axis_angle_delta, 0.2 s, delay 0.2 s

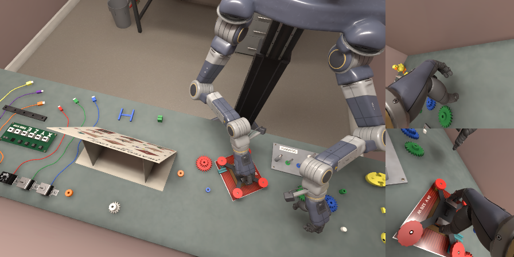R 464 8 45, 0 0 -100, 77 64 0, 76, tips 15 2 125, 23 93 126, 7 93 125, -10 42 57, -22 41 51. L 586 238 114, 0 0 -100, -72 -69 0, 53, tips 15 -13 125, 24 -81 126, 6 -81 126, -10 -41 66, -21 -39 60. Base. Camera 789 -143 921, -45 -12 -88, -32 95 3

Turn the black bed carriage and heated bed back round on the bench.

right position: 0.7 0.7 0.0; rotation: 0.04 -0.05 1.00 5.1; gripper: 6.2; thumb: 0.1 3.1 -0.2; index: -0.1 -1.3 0.1; middle: 0.0 -1.4 -0.1; ring: 0.0 0.1 -0.1; little: 0.1 -0.1 0.0
left position: 0.0 0.0 0.0; gripper: 5.3; thumb: -0.1 0.0 0.0; index: 0.0 0.0 0.0; middle: 0.0 0.0 0.0; ring: 0.0 0.0 0.0; little: 0.0 0.0 0.0
base: 0.0 0.0 0.0
